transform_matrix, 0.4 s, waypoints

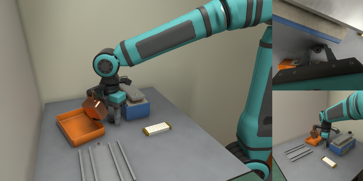R 602 45 14, 0 0 -100, -90 43 0, 43. Camera 436 609 402, 12 -90 -42, -99 -13 0
matrix: -0.428 -0.904 -0.003 0.602 -0.904 0.428 -0.004 0.045 0.005 0.001 -1.000 0.014; gripper: 0.043

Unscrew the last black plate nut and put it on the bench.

matrix: -0.483 -0.876 0.004 0.602 -0.876 0.483 -0.003 0.043 0.001 -0.005 -1.000 0.040
